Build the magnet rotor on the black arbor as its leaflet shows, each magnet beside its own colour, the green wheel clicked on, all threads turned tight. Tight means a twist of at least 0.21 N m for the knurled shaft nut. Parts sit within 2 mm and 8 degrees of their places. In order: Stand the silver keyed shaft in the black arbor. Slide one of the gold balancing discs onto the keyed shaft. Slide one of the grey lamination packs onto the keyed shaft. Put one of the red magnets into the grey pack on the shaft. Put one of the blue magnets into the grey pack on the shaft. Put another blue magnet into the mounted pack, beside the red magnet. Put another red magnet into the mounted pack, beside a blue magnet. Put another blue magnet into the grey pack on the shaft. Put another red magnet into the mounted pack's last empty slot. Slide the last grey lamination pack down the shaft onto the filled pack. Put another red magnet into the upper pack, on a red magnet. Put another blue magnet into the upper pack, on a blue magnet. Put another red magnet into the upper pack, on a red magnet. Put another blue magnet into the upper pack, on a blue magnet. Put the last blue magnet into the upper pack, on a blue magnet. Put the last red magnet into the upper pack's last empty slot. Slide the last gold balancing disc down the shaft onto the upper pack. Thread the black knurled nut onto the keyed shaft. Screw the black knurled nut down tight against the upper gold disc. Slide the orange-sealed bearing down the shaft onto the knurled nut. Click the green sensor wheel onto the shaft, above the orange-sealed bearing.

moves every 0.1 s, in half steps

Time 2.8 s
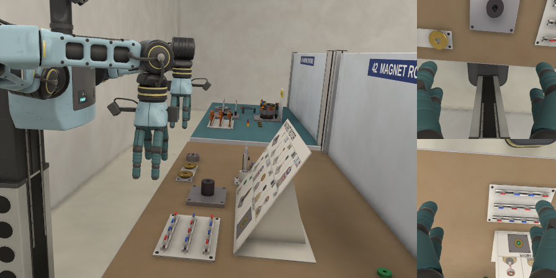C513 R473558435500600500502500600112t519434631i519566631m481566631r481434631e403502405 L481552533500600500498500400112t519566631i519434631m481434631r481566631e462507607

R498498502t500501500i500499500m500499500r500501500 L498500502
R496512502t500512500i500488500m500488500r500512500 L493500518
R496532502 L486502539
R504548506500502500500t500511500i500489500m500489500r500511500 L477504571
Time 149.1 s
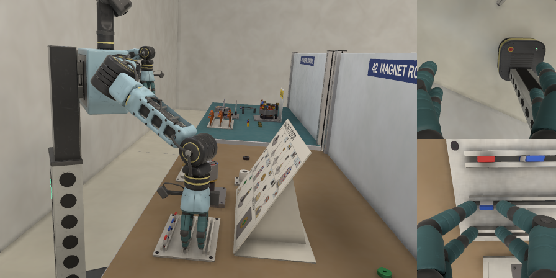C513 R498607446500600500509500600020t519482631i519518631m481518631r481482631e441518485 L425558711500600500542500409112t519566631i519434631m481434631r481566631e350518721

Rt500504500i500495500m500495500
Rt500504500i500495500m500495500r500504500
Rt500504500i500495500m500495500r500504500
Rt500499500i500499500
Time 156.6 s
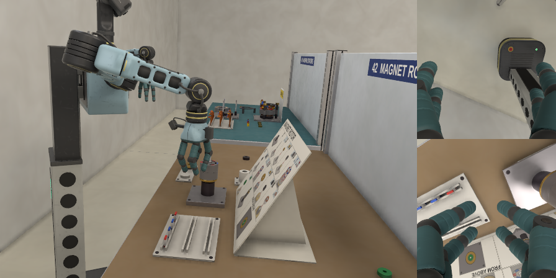C513 R494581495500600501548499588024t519480631i519520631m481520631r481480631e422503487 L425558711500600500542500409112t519566631i519434631m481434631r481566631e350518721

R466584408498448499500
R469586419498448499500
R475588434497450501500
R484580457497458501500
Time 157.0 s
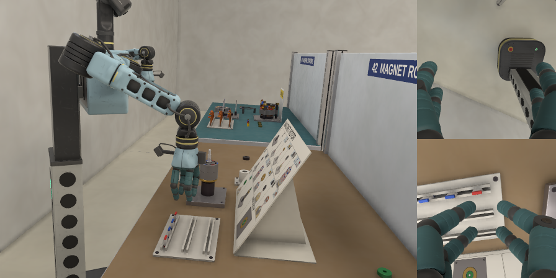C513 R489596482500600501520499598024t519480631i519520631m481520631r481480631e421505487 L425558711500600500542500409112t519566631i519434631m481434631r481566631e350518721

R492566477497468501500
R497542494498482499500
hold
hold
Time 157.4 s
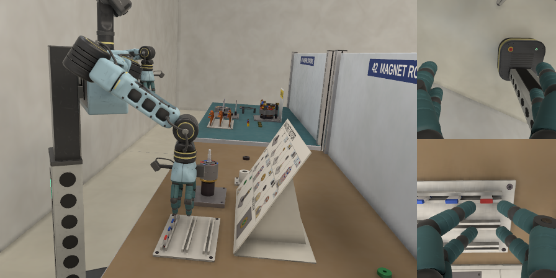C513 R489603481500600500509500600024t519480631i519520631m481520631r481480631e424507486 L425558711500600500542500409112t519566631i519434631m481434631r481566631e350518721

hold
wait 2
R498504499
R497506501
R497508501
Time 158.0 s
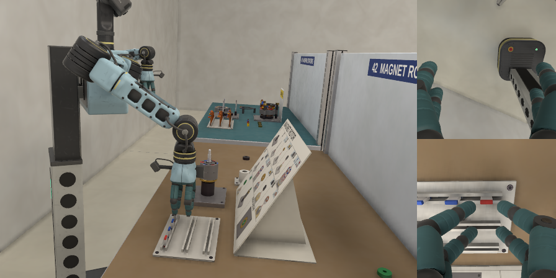C513 R488603481500600500509500600024t519480631i519520631m481520631r481480631e424507486 L425558711500600500542500409112t519566631i519434631m481434631r481566631e350518721

R497510501
R500516500
R500520500e504512497
R500516500
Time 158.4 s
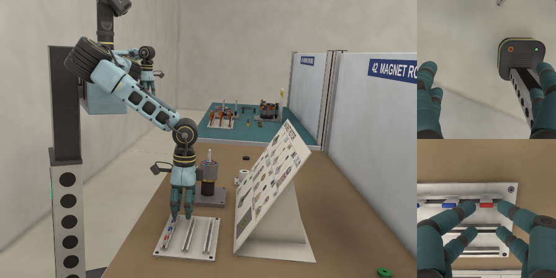C513 R488606481500600500509500600024t519480631i519520631m481520631r481480631e425508486 L425558711500600500542500409112t519566631i519434631m481434631r481566631e350518721

hold
hold
R497500501
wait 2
Rt500504501i500494500m500494500r500505500
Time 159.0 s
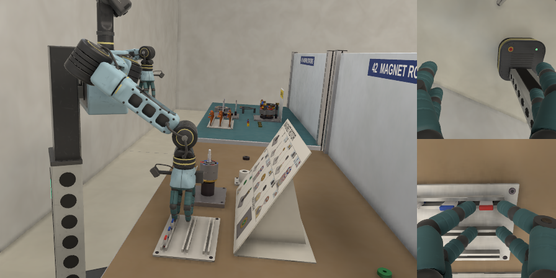C513 R488607481500600500509500600024t519480631i519520631m481520631r481480631e425509485 L425558711500600500542500409112t519566631i519434631m481434631r481566631e350518721

hold
Rt500504500i500494500m500494500r500505500
Rt500506500i500494500m500495500r500505500
Rt500504499i500495499m500496499r500504499
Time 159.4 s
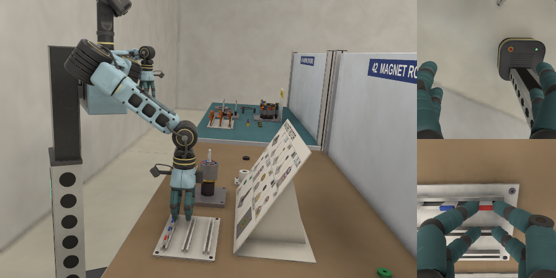C513 R488607481500600500509500600014t519485631i519515632m481513631r481486631e425509485 L425558711500600500542500409112t519566631i519434631m481434631r481566631e350518721

Rt500508497i500487495m500488495r500511496
Rt500513493i500479489m500482490r500518491
Rt500513493i500478488m500483490r500517491
R500486500500498500500t500515494i500476488m500486492r500515492
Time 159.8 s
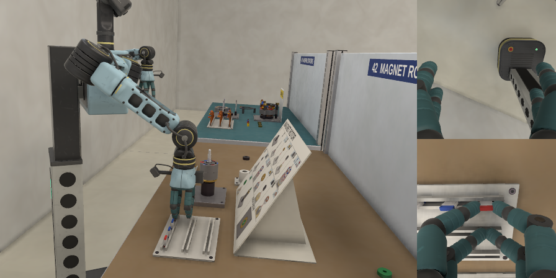C513 R488607481500600500509500600010t519487630i519513631m481505627r481494628e425509485 L425558711500600500542500409112t519566631i519434631m481434631r481566631e350518721

R501462503500492500500m500486493
R504434514500482500500i500477489
R512412532500472500500
R521402553500462500500
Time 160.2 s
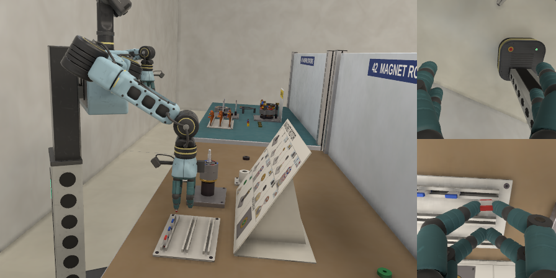C513 R489598483500600500501500600010t519487631i519513631m481505628r481494628e422506486 L425558711500600500542500409112t519566631i519434631m481434631r481566631e350518721

R528400570500456500500
R530404578500454500500
R533406582502454501500e513502498
R534408584502454501500
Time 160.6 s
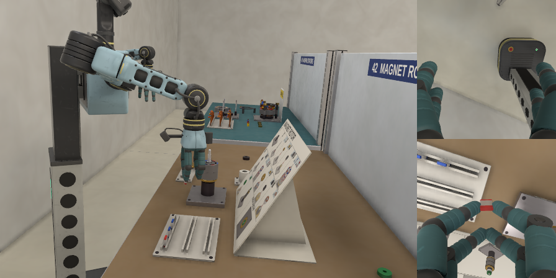C513 R494582495500600499476501597010t519487631i519513631m481505628r481494628e421504487 L425558711500600500542500409112t519566631i519434631m481434631r481566631e351518721

R537410586502454501500
R538418593502454501500
R541430600502454501500
R544446608502454501500
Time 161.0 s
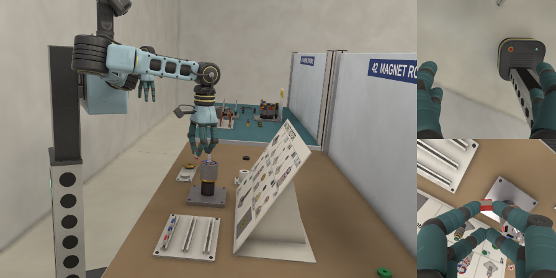C513 R500568510500600500451500587010t519487631i519513631m481505628r481494628e428505486 L425558711500600500542500409112t519566631i519434631m481434631r481566631e350518721

R547462614500454500500
R545480613502454501500
R543498605502454501500
R532520583503458499500
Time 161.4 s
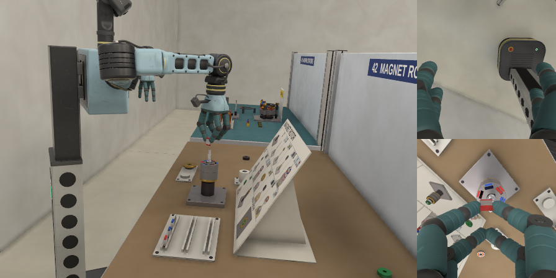C513 R508563528499600499430500571010t519487631i519513631m481505628r481494628e445509486 L425558711500600500542500409112t519566631i519434631m481434631r481566631e350518721

R521546554501464498500
R509562530501476498500
R501566512501486498500
R498552504
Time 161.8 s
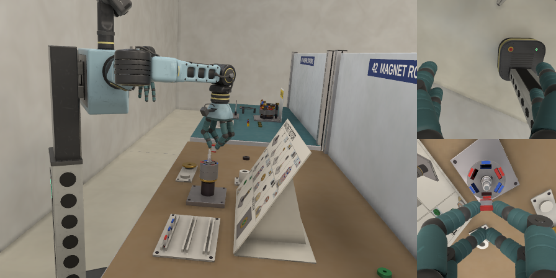C513 R511572536500600499419500558010t519487631i519513631m481505628r481494628e452511488 L425558711500600500542500409112t519566631i519434631m481434631r481566631e350518721

hold
R498512499
R498502499
hold
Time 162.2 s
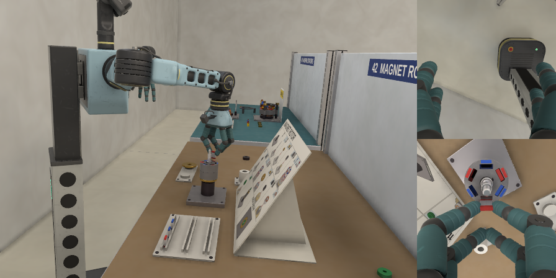C513 R511576536500600500418500558010t519487631i519513631m481505628r481494628e453511488 L425558711500600500542500409112t519566631i519434631m481434631r481566631e350518721

hold
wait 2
R497502501
R497506501500502500500
R496510500
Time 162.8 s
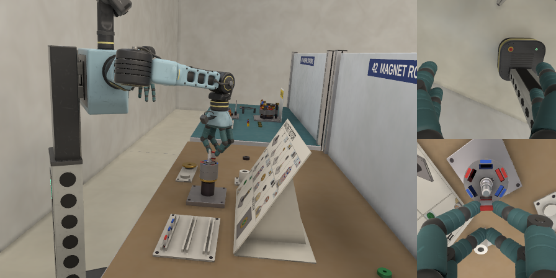C513 R511577536500600500419500558010t519487631i519513631m481505628r481494628e453511488 L425558711500600500542500409112t519566631i519434631m481434631r481566631e350518721

R496510498
R498508499
R498508499
R498508499
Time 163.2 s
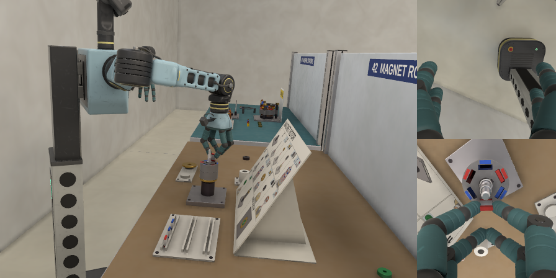C513 R511578536500600500419500558010t519487631i519513631m481505628r481494628e453511488 L425558711500600500542500409112t519566631i519434631m481434631r481566631e350518721

R498508499
R498506499
R498506499
R498506499
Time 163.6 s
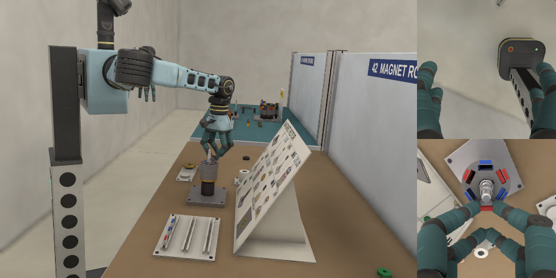C513 R511580536500600500419500558010t519487631i519513631m481505628r481494628e453511488 L425558711500600500542500409112t519566631i519434631m481434631r481566631e350518721

R497506501i500476488
R497504501
hold
hold
hold
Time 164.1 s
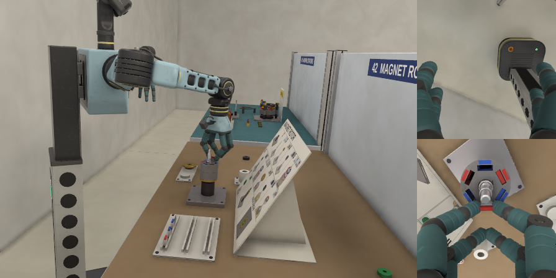C513 R511580536500600500419500558010t519487631i519513631m481505628r481494628e453512488 L425558711500600500542500409112t519566631i519434631m481434631r481566631e350518721

Rt500507498i500487495m500493497r500507497
Rt500501500i500501500m500501500r500501500
Rt500498500i500502500m500502500r500498500
Rt500496500i500504500m500504500r500496500
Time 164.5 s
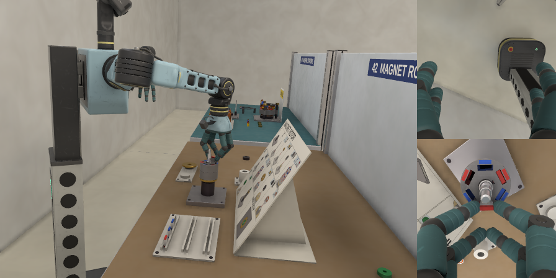C513 R511580536500600500419500558014t519485631i519516632m481507628r481492629e453512488 L425558711500600500542500409112t519566631i519434631m481434631r481566631e350518721

Rt500494500i500505500m500508501r500492501
Rt500494500m500510502r500491502
Rt500498500m500509502r500492502
Rm500507502r500494502
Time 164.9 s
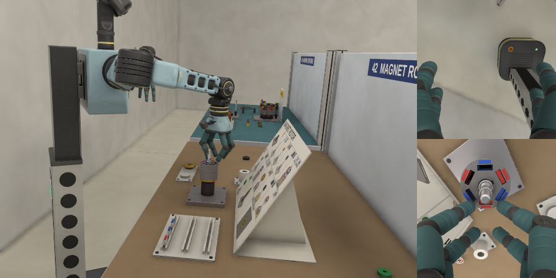C513 R511580536500600500419500558024t519480631i519520632m481516630r481483630e453512488 L425558711500600500542500409112t519566631i519434631m481434631r481566631e350518721

R498486499r500496501
R496460498
R496436495500504500500
R494422490500512500500m500501500r500499500e486498497
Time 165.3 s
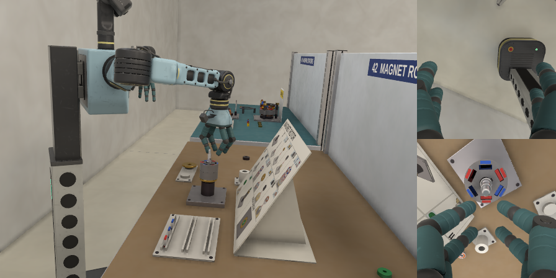C513 R511574535500600500420500559024t519480631i519520632m481519631r481481631e452511488 L425558711500600500542500409112t519566631i519434631m481434631r481566631e350518721

R487430470500522500500e468496492
R477452437500534500500
R465478406500540500500
R456500385500544500500
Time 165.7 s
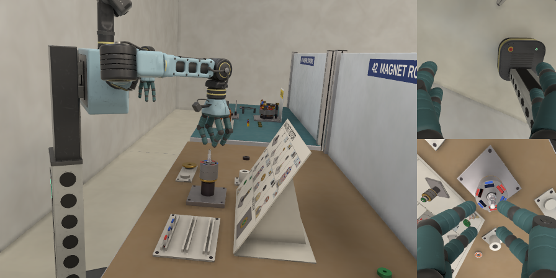C513 R507566525501600500432500573024t519480631i519520632m481520631r481480631e443509486 L425558711500600500542500409112t519566631i519434631m481434631r481566631e350518721

R453518377500544500500
R453532377499544502500
R456546380499544502500
R457556383499544502500
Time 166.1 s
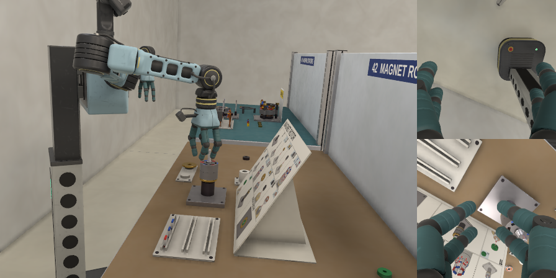C513 R500572504500600501453499588024t519480631i519520632m481520631r481480631e428504486 L425558711500600500542500409112t519566631i519434631m481434631r481566631e350518721

R457564386498544499500
R458568388498544499500
R460572389498544499500e474510502
R459572391497544501500
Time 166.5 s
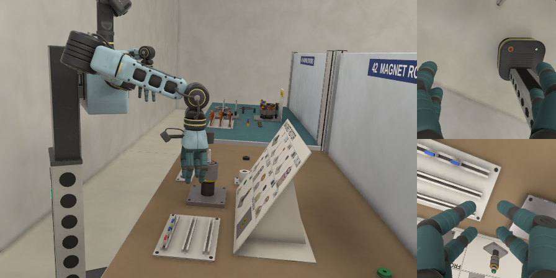C513 R493584485500600501477499597024t519480631i519520632m481520631r481480631e421503487 L425558711500600500542500409112t519566631i519434631m481434631r481566631e350518721

R462576398497544501500
R466580408497546501500
R474580431498540499500
R483574459498532499500
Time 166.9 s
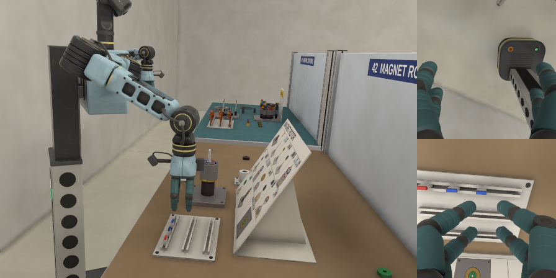C513 R488597471500600501502499600024t519480631i519520632m481520631r481480631e421507486 L425558711500600500542500409112t519566631i519434631m481434631r481566631e350518721

R492556482498520499500
hold
R500512500
hold
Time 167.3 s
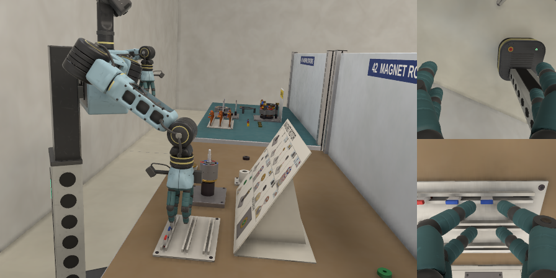C513 R487603469500600500509500600024t519480631i519520632m481520631r481480631e424508486 L425558711500600500542500409112t519566631i519434631m481434631r481566631e350518721

hold
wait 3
R502498501
hold
hold
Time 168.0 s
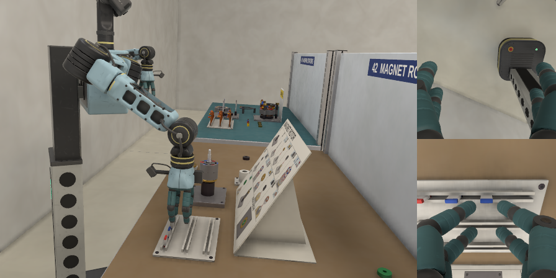C513 R488603469500600500509500600024t519480631i519520632m481520631r481480631e424508486 L425558711500600500542500409112t519566631i519434631m481434631r481566631e350518721

hold
R497502501500502500500
R497506501
R497508501
R500510500
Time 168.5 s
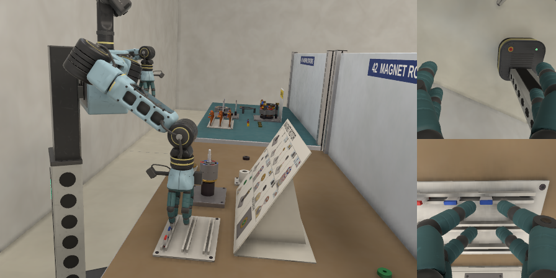C513 R488604469500600500509500600024t519480631i519520632m481520631r481480631e424509485 L425558711500600500542500409112t519566631i519434631m481434631r481566631e350518721

R500516500
R497520501
R497516501
hold
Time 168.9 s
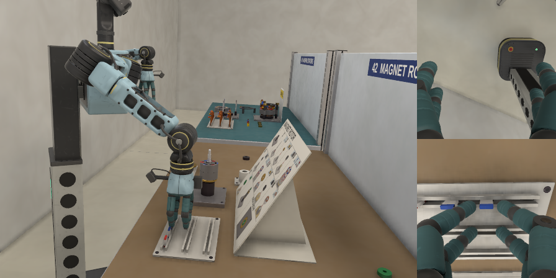C513 R487607469500600500509500600024t519480631i519520632m481520631r481480631e425509485 L425558711500600500542500409112t519566631i519434631m481434631r481566631e350518721

hold
hold
Rt500505500i500494499m500495500r500505500
hold
Rt500505500i500494500m500495500r500505500
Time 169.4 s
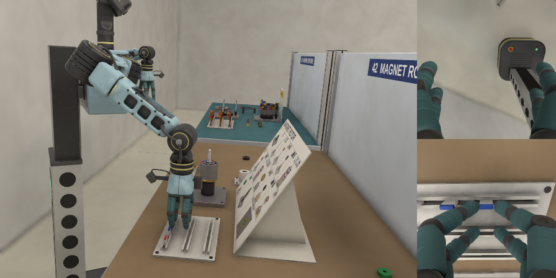C513 R487607469500600500509500600015t519484631i519516631m481516631r481484631e426510485 L425558711500600500542500409112t519566631i519434631m481434631r481566631e350518721

Rt500505500i500495500m500495500r500505500
Rt500501500i500499500m500499500r500501500
Rt500506498i500491496m500492497r500508497
Rt500511495i500482492m500484493r500516493
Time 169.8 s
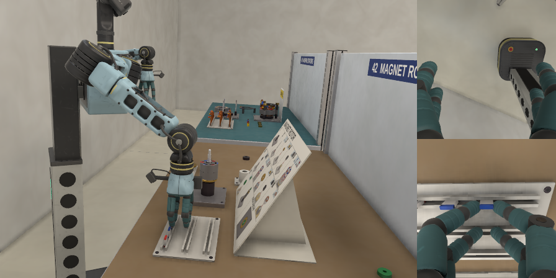C513 R487607469500600500509500600012t519486631i519514631m481511630r481489630e426510485 L425558711500600500542500409112t519566631i519434631m481434631r481566631e350518721

Rt500514493i500478489m500480490r500520490
R499496502500498500500m500486492r500514492
R501476503500494500500t500515494i500477489m500486493r500514493
R501450507500488500500t500514494
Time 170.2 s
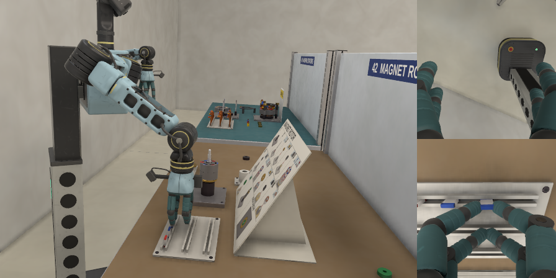C513 R488605470500600500508500600010t519488630i519514631m481506628r481495628e425509485 L425558711500600500542500409112t519566631i519434631m481434631r481566631e350518721

R508424527500476500500
R513410551500466500500
R522408573500458500500e480480507
R526412590500454500500e490484506
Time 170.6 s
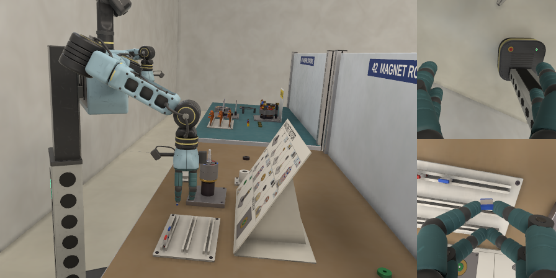C513 R490591478500600499488501599010t519488630i519514631m481505628r481495628e421505487 L425558711500600500542500409112t519566631i519434631m481434631r481566631e350518721

R530416596502454501500e496490503
R531420599502454501500e506492501
R531420599502454501500e514496499
R530420600502454501500e522500496
